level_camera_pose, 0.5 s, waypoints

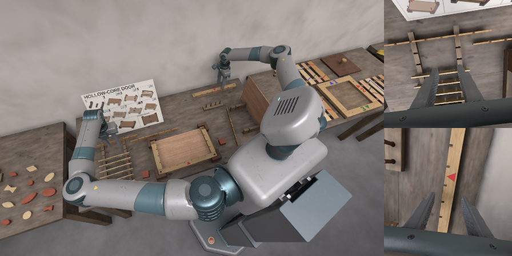R 234 1016 1010, 0 100 0, -33 0 94, 57. L -436 962 482, 0 100 0, 94 0 34, 40. Base. Camera 1904, 2 85 52, 100 -2 0
R559754503500600500467500594057 L391740370500600500594500534040 B500500500

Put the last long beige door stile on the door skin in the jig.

R558766503500600500467500594057 L391740371500600500594500534040
